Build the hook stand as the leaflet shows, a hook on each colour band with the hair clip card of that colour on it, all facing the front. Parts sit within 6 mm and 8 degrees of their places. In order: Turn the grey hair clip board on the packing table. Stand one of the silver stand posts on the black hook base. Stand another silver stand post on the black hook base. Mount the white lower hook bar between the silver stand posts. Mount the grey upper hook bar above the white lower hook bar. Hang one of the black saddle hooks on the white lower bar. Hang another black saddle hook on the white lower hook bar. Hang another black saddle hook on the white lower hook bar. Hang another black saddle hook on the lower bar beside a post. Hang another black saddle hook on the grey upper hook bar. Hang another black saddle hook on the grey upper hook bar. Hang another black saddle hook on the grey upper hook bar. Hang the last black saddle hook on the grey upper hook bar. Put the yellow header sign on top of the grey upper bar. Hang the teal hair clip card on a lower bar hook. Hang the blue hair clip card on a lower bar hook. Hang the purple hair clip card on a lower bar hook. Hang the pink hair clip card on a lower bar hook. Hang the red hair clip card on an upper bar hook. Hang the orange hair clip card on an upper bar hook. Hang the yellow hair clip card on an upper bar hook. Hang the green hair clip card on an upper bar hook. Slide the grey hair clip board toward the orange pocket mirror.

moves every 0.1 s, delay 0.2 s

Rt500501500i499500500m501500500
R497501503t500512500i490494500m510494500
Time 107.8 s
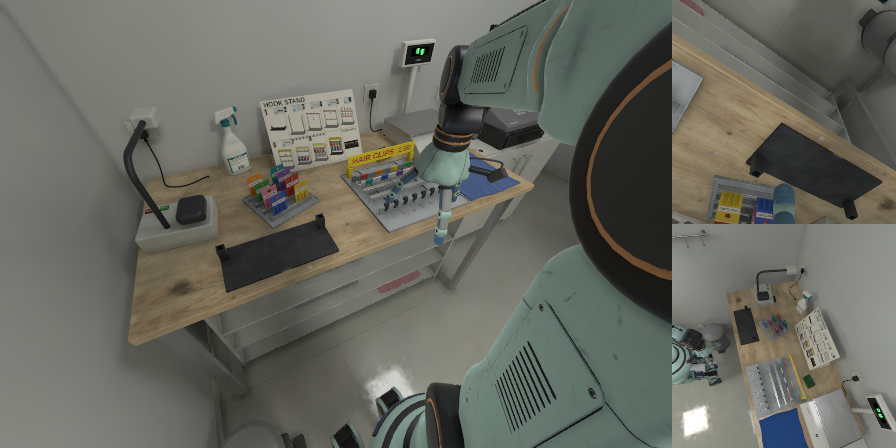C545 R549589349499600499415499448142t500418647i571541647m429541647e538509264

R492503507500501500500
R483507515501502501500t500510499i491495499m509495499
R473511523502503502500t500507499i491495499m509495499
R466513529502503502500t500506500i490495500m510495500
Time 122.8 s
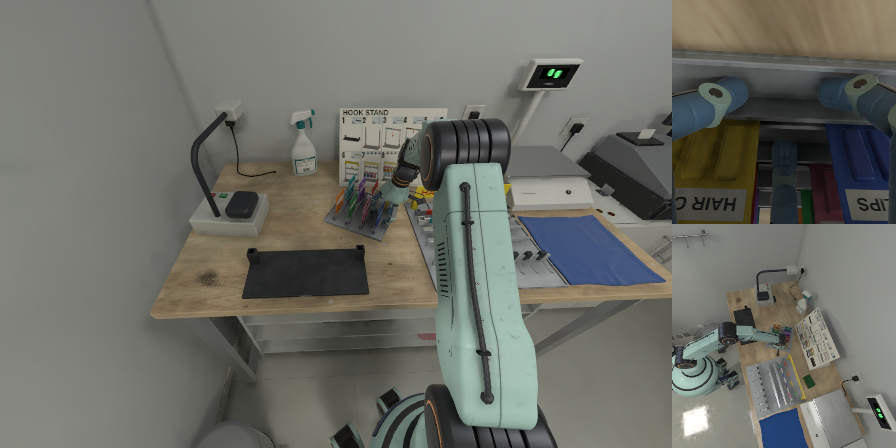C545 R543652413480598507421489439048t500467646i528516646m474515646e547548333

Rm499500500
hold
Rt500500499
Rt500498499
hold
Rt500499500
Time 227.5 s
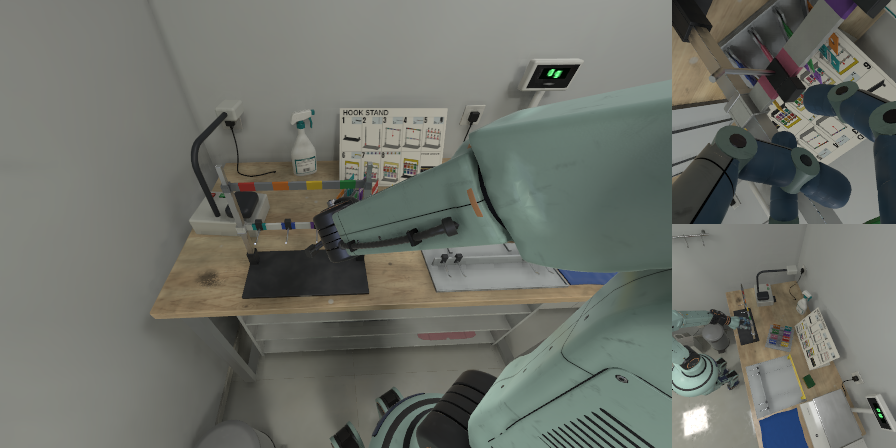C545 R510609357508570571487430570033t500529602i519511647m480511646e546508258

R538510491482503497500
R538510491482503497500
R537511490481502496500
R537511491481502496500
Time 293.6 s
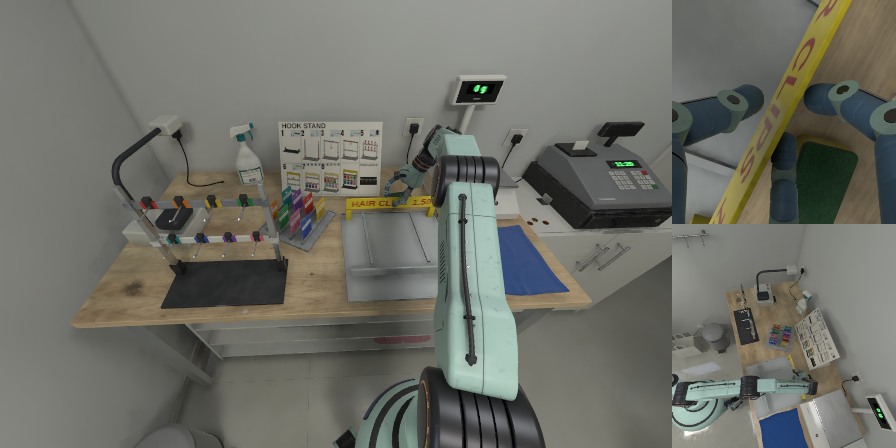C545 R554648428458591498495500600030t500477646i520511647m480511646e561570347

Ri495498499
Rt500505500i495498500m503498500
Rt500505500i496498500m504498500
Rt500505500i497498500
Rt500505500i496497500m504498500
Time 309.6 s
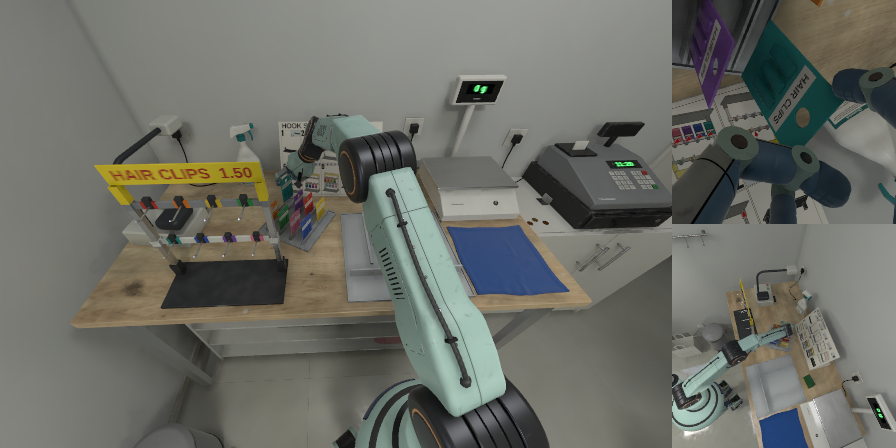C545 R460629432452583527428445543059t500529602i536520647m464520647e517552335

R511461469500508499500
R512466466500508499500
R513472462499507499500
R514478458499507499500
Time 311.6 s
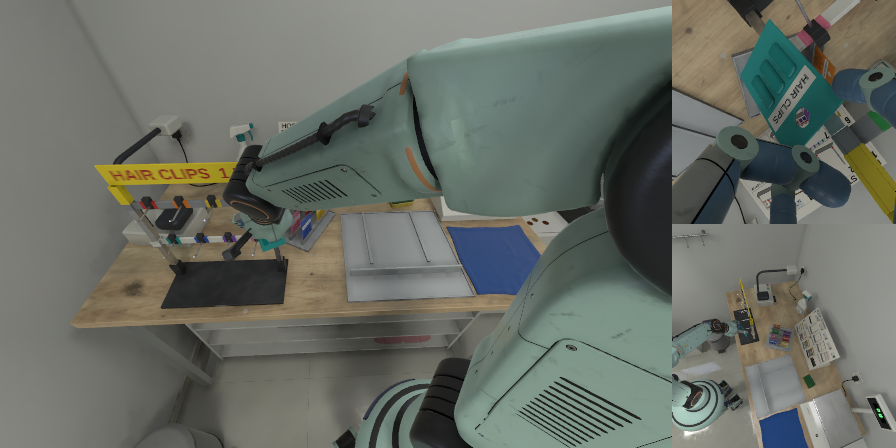C545 R459603342480585549463447576059t500529602i536520647m464520647e535509271

R455518488499508501500
R452519493499507501500
R451518498500507501500
R449518501500507502500
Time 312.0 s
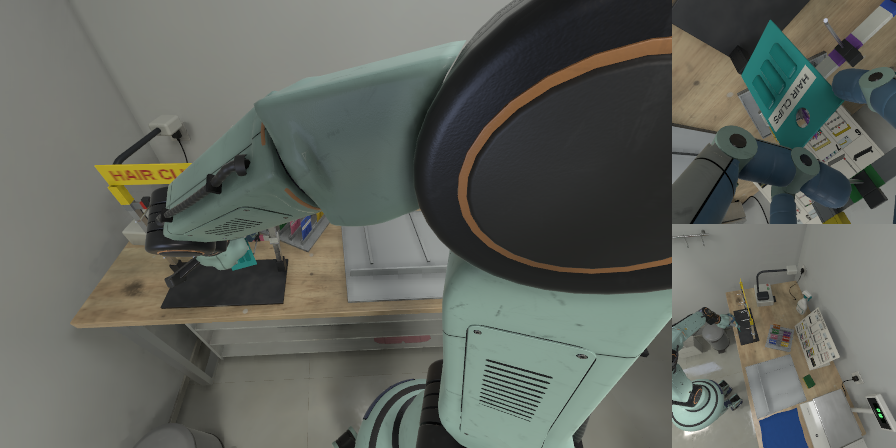C545 R442610335486585550472448581059t500529602i536520647m464520647e521512276

R448518502501507502500
R449519502501507501500
R449519502501506502500
R450517502501506502500
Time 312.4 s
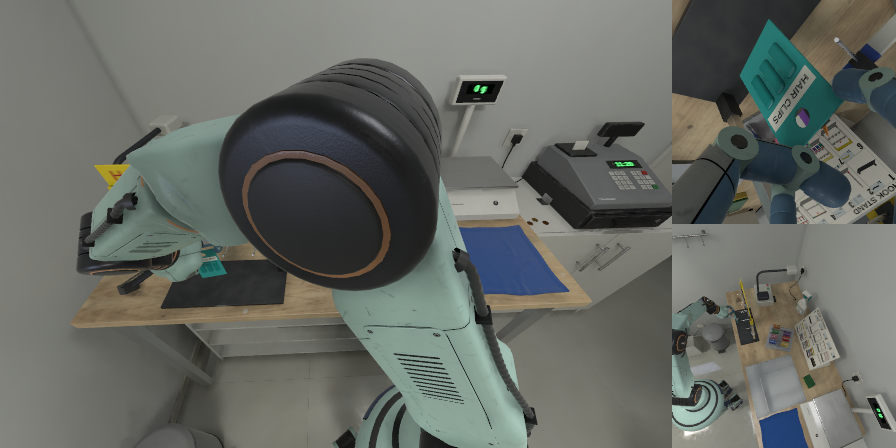C545 R420618335491585552482447583059t500529602i536520647m464520647e499522281

R456515502500506501500
R462514502500505501500
R474509502501503502500
R484505501
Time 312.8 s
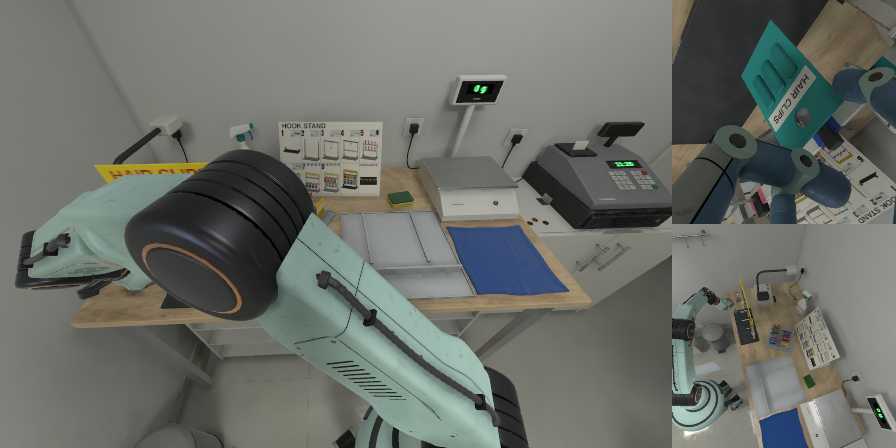C545 R399626335496585553491447584059t500529602i536520647m464520647e480538283

R493502500501501501500
hold
hold
hold
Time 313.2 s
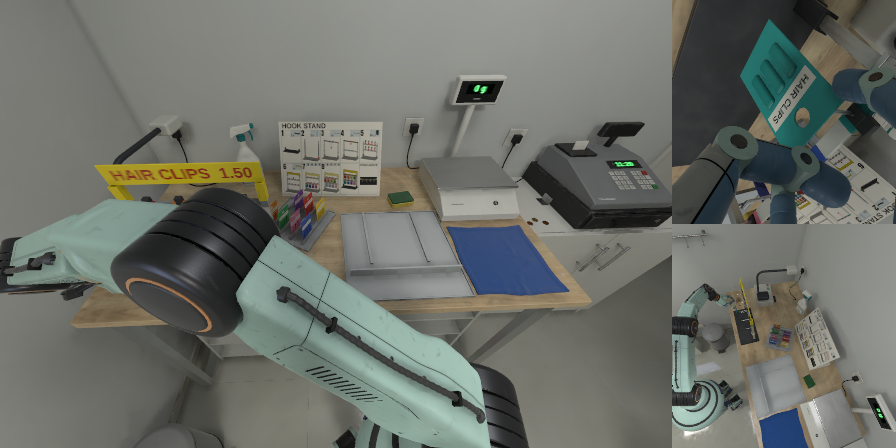C545 R391629336497584554495446584059t500529602i536520647m464520647e473545283

R500500503
R500500506
R500501510
R499501512
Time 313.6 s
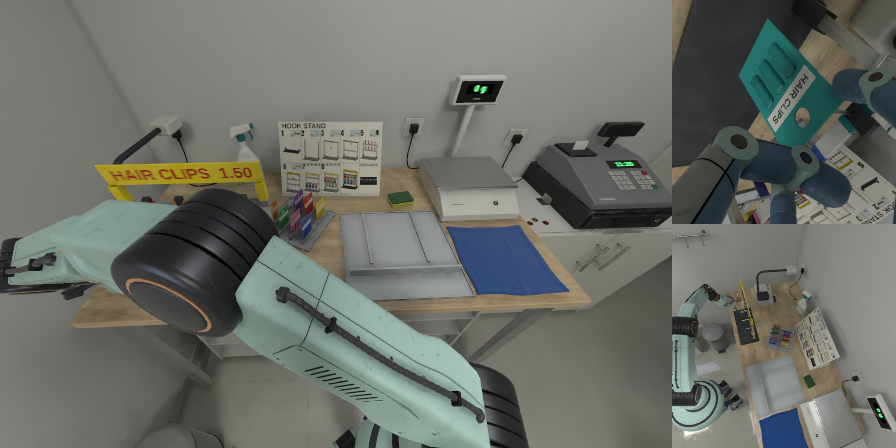C545 R391629337497584554495446584059t500529602i536520647m464520647e473546284

R499502513500500499500
R499503514
R499504515501501500500
R499503515
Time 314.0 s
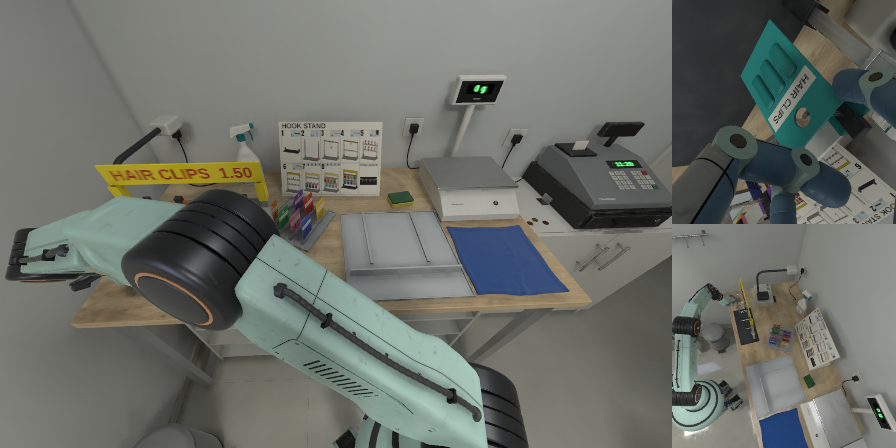C545 R391630343498584554495446584059t500529602i536520647m464520647e472548287

R499503516
R499502517
R499501513
R499500508
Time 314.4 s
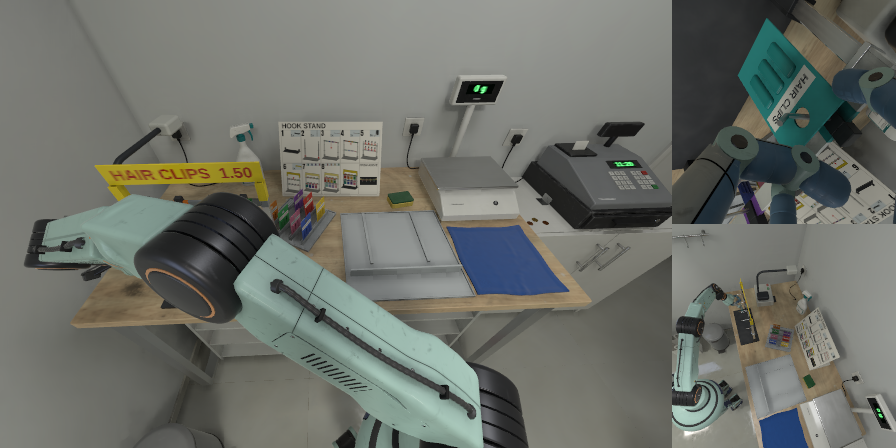C545 R390631350498584554496446584059t500529602i536520647m464520647e470552290

hold
hold
hold
Ri503502500m496502500
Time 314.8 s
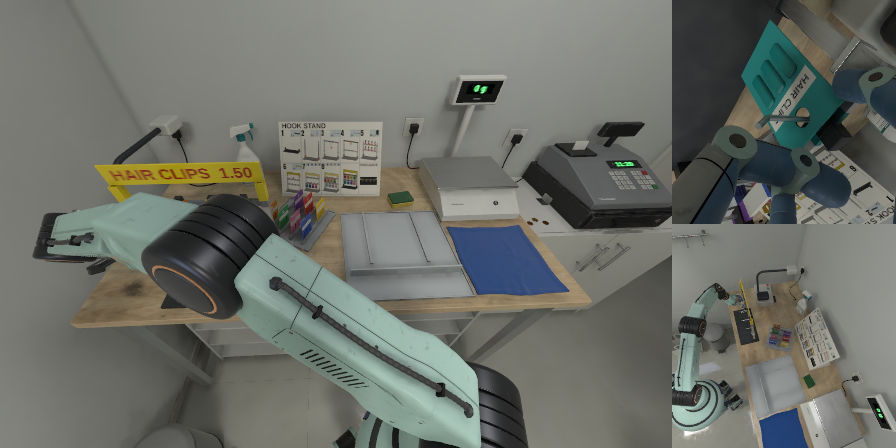C545 R390631352498584554496446584059t500529602i536520647m464520647e470553291

Ri504502500
Rt500499500
Ri503502500m496502500
Ri501501500m498501500
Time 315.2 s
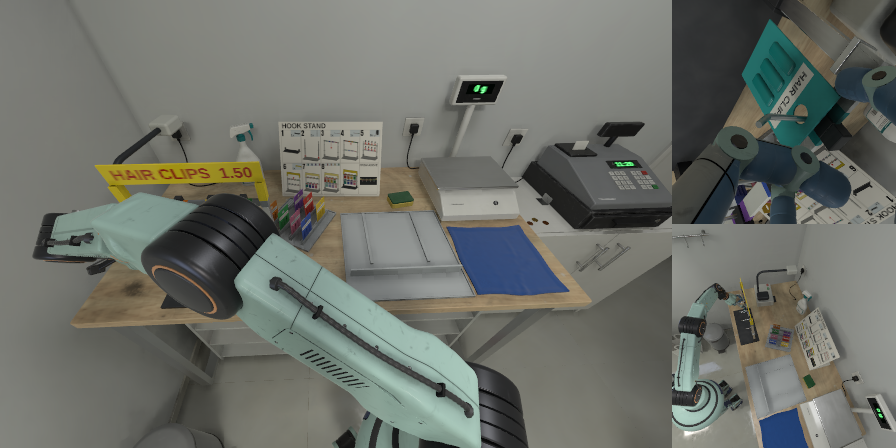C545 R390631352498584554496446584062t500529602i539522647m461521647e470553291

hold
Rt500501500
hold
Rt500500499
hold
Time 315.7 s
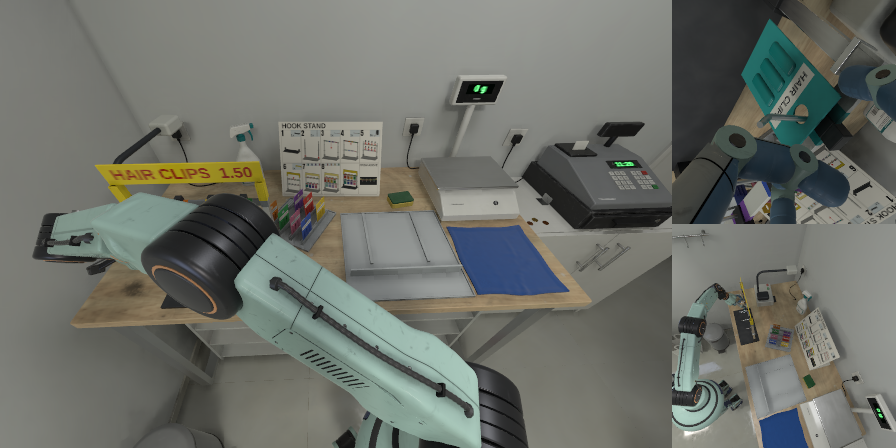C545 R390631352498584554496445584065t500528602i540522647m459523647e470553291

hold
R500497499t500500501
R501493497
R502487493499499500500
R506483490498498500500m500501500
R518486487496495499500m499501500
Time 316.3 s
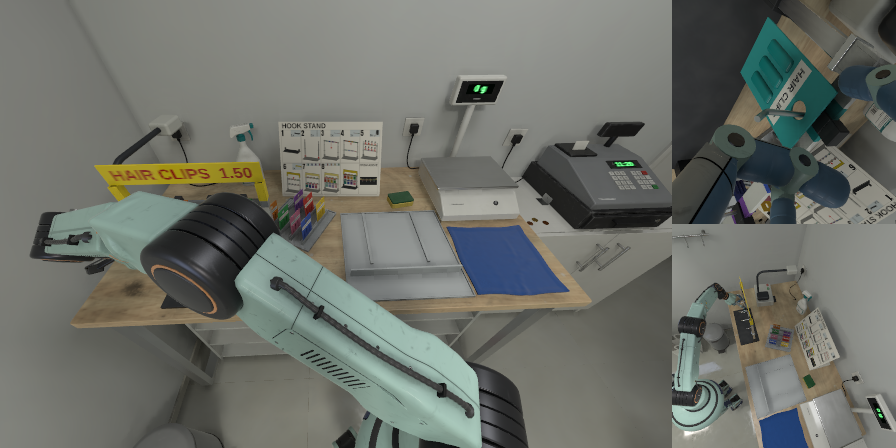C545 R390630351498584554496445584065t500528602i540522647m459523647e471552290

R531491485494491498500
R544496485491488497500i501501500m499501500
R550500485489486497500
R553501484489485497500
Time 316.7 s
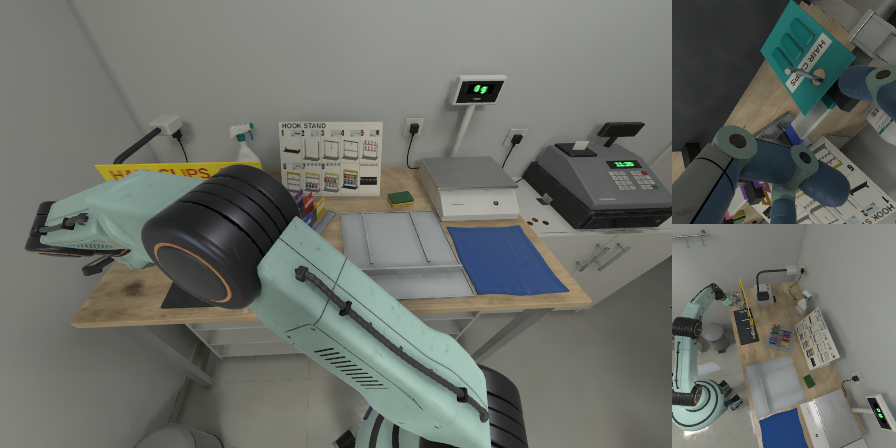C545 R400624345494587548486452586065t500528602i540522647m458523647e484536288

R553501484489485497500
R552502484488485497500
R552502486489485497500
R551502492490485498500
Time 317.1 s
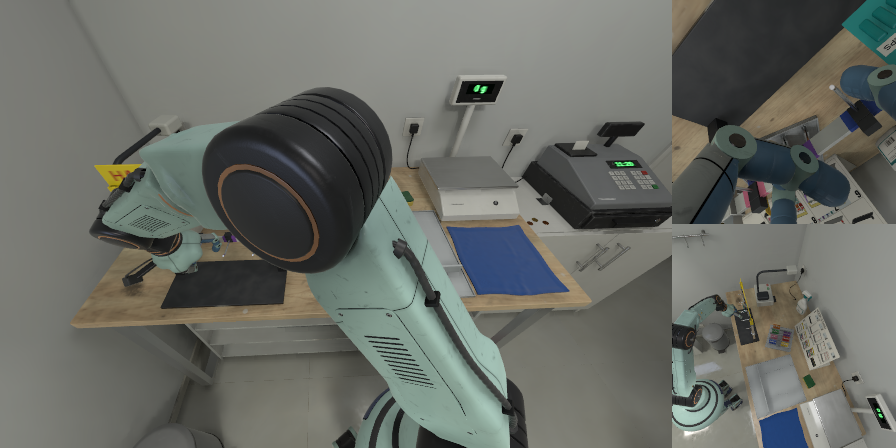C545 R420624338488593534467464587066t500528603i541523647m458524647e498524287

R549503498491485499500
R547504508494486501500
R544505518496487503500
R541506527498488505500
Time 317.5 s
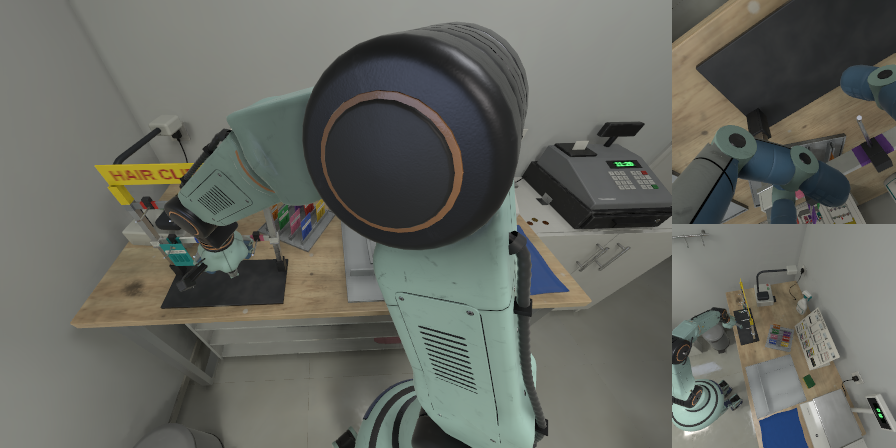C545 R442625334484597517447477581066t500528602i541523647m458524647e514516284

R539507534500489506500
R539507538501489507500
R537507540502489507500
R535508542503489507500
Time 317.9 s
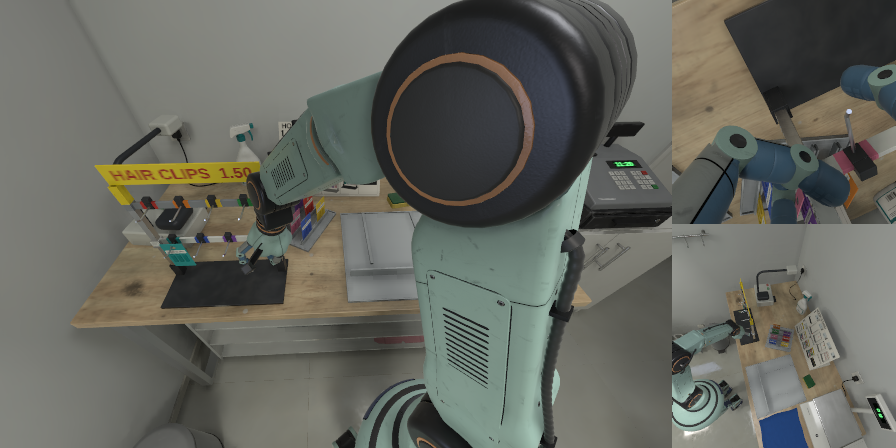C545 R460628345474596510435475571066t500528603i541523647m458524647e523514287

R531509543504490507500
R525510545505491506500
R518511546508492505500
R511513548510494504500
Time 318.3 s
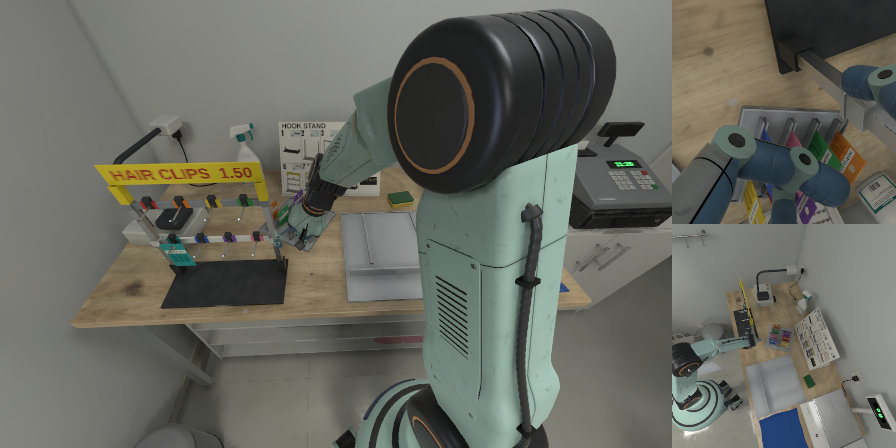C545 R477631366460591508428463558066t500528602i541523647m458524647e527519300

R505514548511495503500
R500514545511496503500
R498512539510497502500
R498508528508498501500
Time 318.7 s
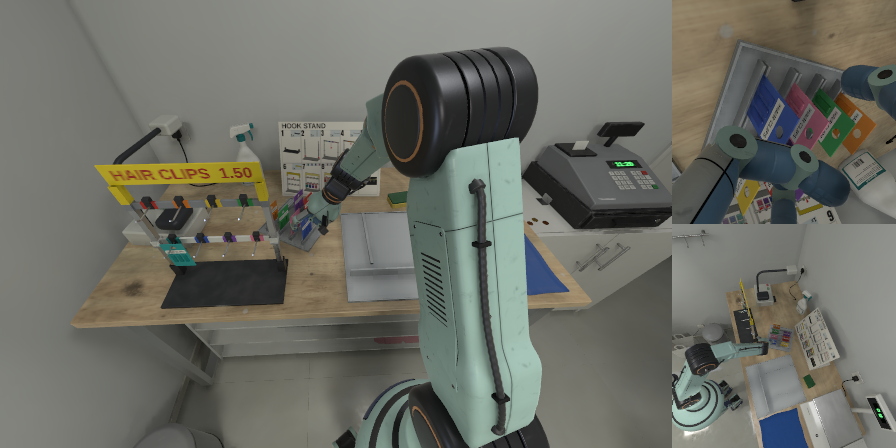C545 R481636384454587515425453547066t500528602i541523647m458524647e527525311

R498504516505499501500
R498502507503499501500
hold
hold
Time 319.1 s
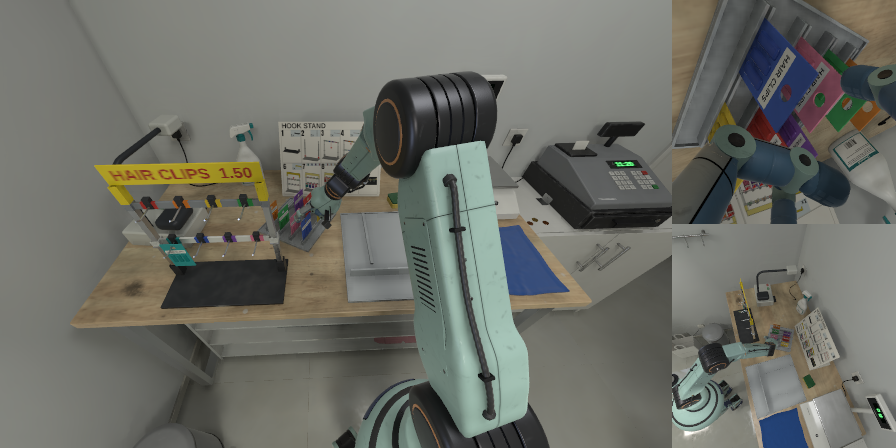C545 R480640398451584523425446538066t500528603i541523647m458524647e527531319

hold
R500500500
hold
R500503500
R500507499
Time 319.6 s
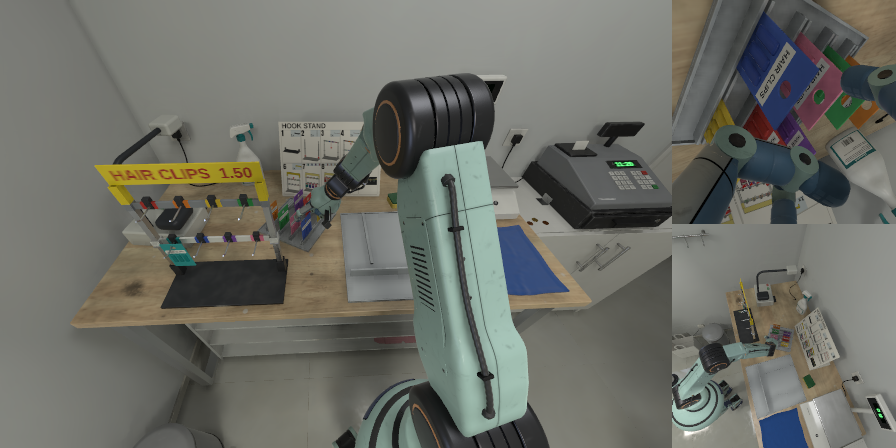C545 R480641398450584523425445537066t500528602i541523647m458524647e527531319

R500512499500501500500
R500516499t500500499
R500514499501500500500
R500508500
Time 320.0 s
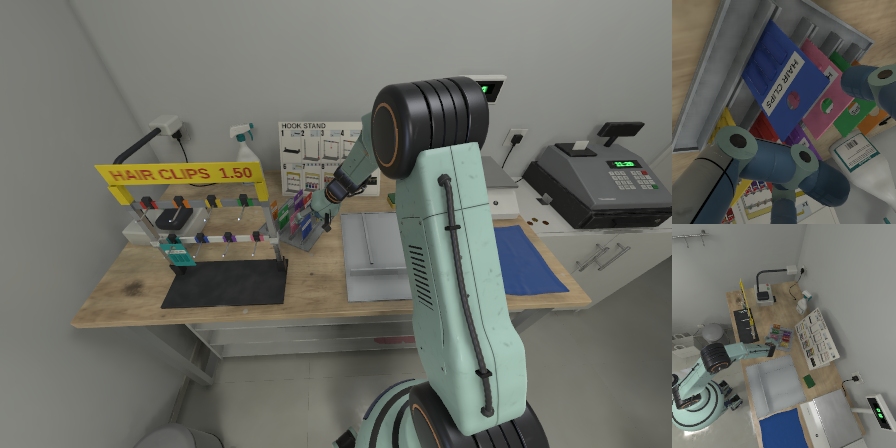C545 R480644398451584523425445538066t500528602i541523647m458524647e526532320

R500504499
Rt500500501
hold
hold
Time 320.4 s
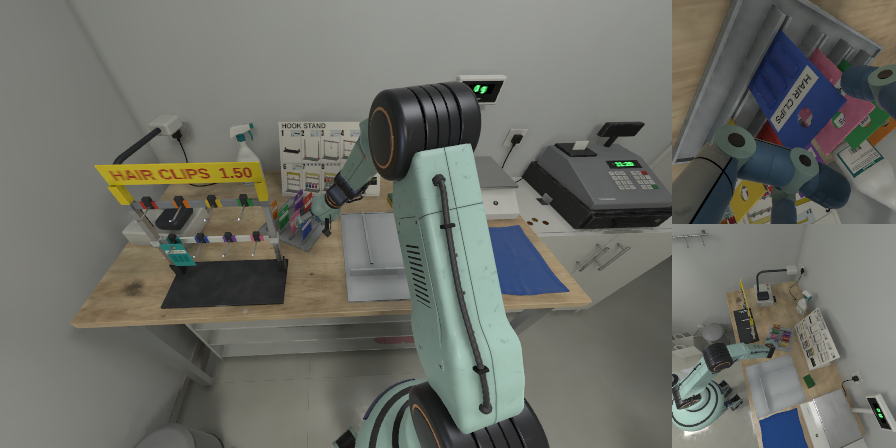C545 R480648398451584524425445537066t500528602i541523647m458524647e526534322

Rt500500499i496498500m504498500
hold
Rm504498500
Rt500500501i497498500m504498500
Ri497498500m504498500
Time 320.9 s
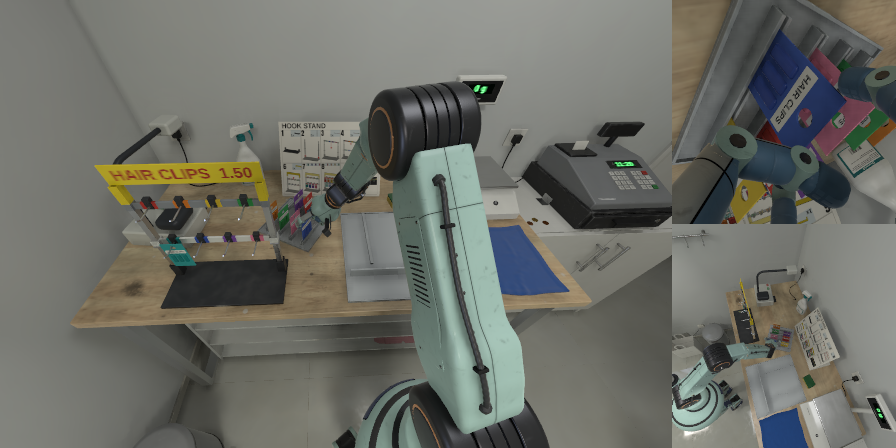C545 R480648397451584524425445537063t500528602i538522647m461523647e526534322

Ri496498500
Rm504498499
Rt500500499i495499499
Rm504499499
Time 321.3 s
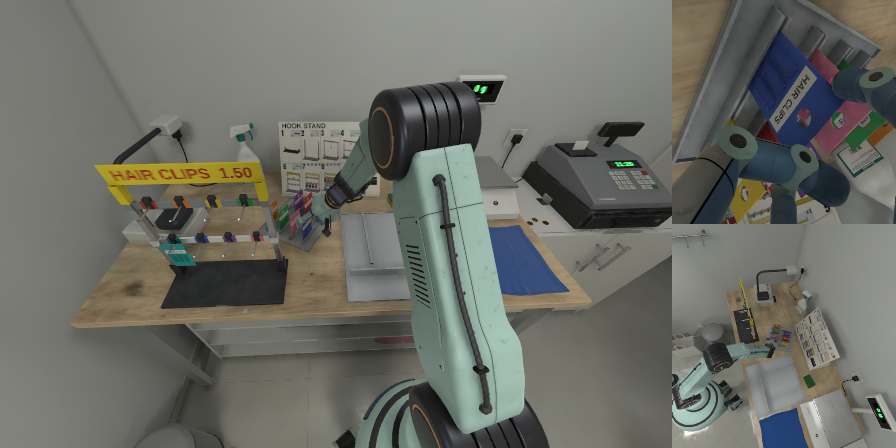C545 R480648397451583524425445537059t500528603i536520647m463521647e526534322

Ri495500499m505499499
Rm505500499
Rt500500501
hold
R500497500
R500492500
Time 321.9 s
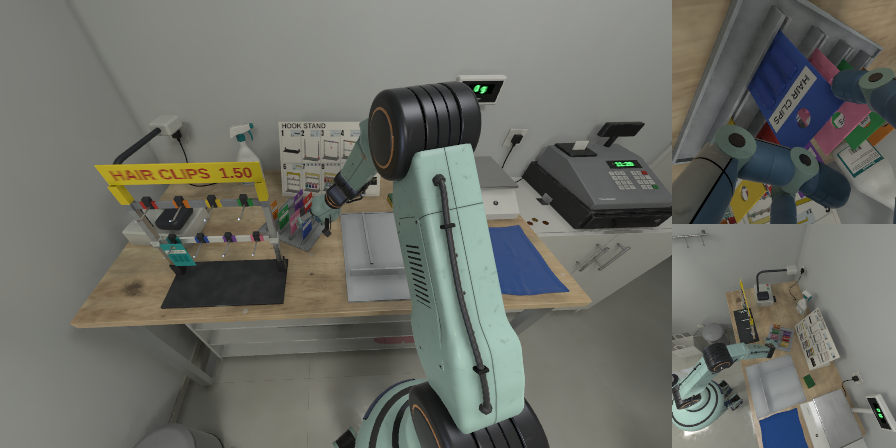C545 R480648397451584524425445537058t500528602i536520647m464520647e526534322

R500486499
R500481496498501500500
R501479486495503499500
R502479475492504497500
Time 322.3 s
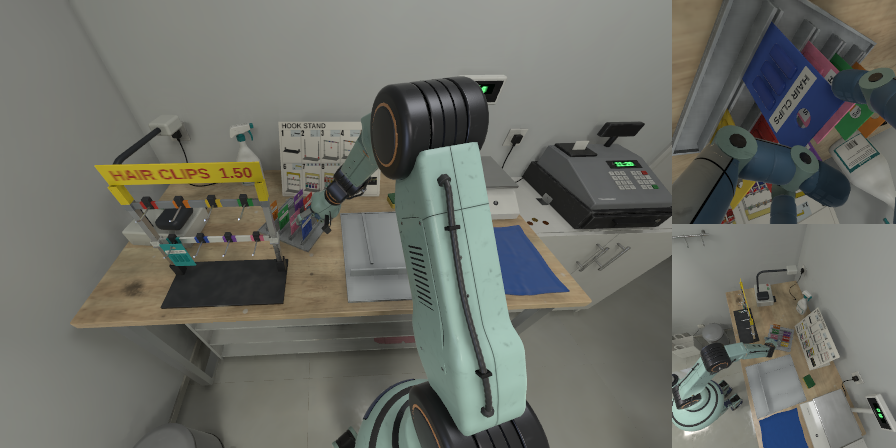C545 R480643397451584524425445538059t500528603i536520647m464521647e526532320

R502481464489506495500
R501483457487508494500
R497483454487509494500
R491483455488510493500
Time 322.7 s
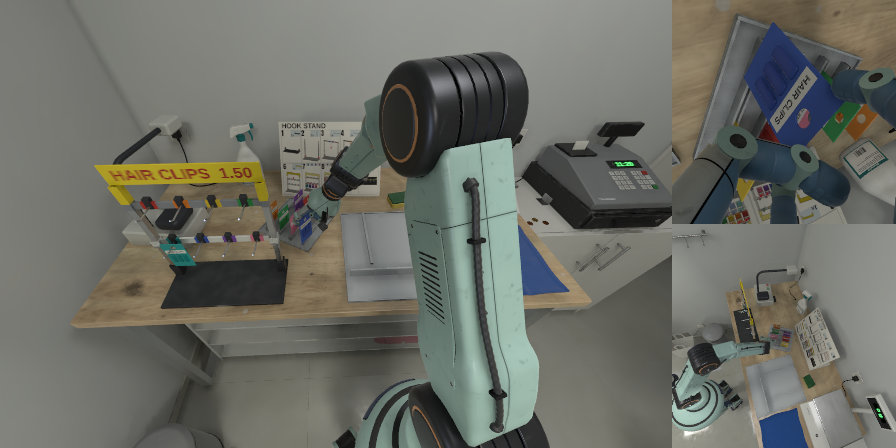C545 R481635385456589516426455550059t500528603i536520647m464521647e527525311

R485484456491512492500
R479485458494513492500
R472485459496513491500
R468485460497514491500
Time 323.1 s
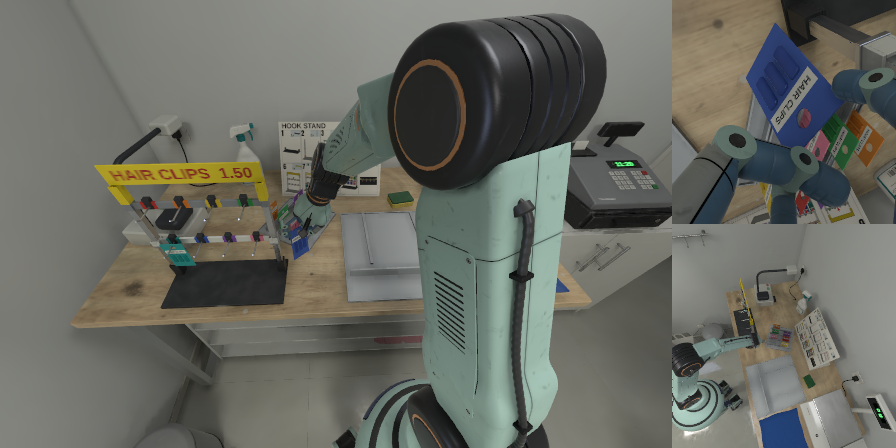C545 R477627365468594510433470568059t500528603i536520647m464521647e527517297

R466486462498515492500
R464488465500515493500
R462493470502514494500
R460497476503514496500
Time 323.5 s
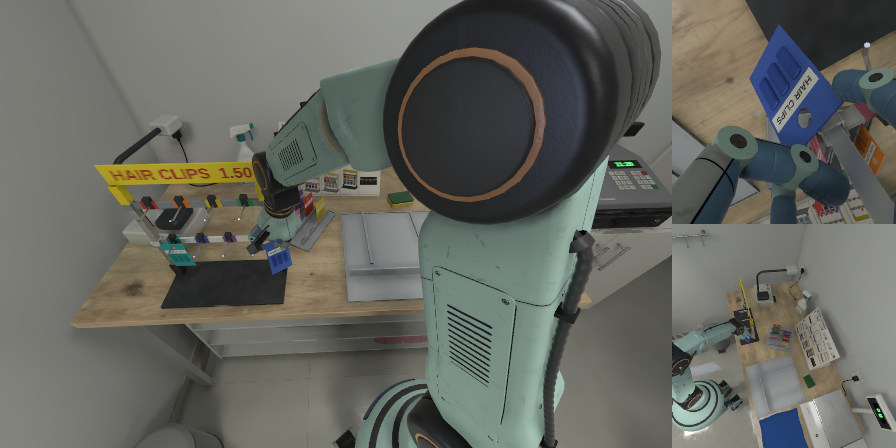C545 R461621346485598513447481583059t500528603i536520647m464521647e523514285

R457501483505515499500
R456505488507514502500
R455509493509513504500
R452511496511513505500
